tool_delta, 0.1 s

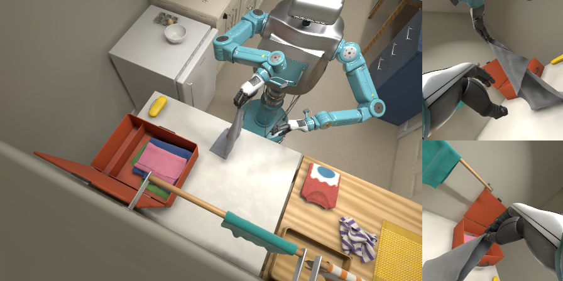R 132 840 543, -38 88 -28, -71 -47 -52, 0, tips 15 40 125, 22 49 125, 4 48 125. L 340 1036 510, -69 70 -18, 68 72 18, 66, tips 15 -6 124, 21 -87 126, 4 -87 125. Base. Camera 1278, 1 91 41, 100 -2 0

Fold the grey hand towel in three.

R499502495t504533484i496479490m501492496 L500496497501500500501t500500500m500500500 B500500500
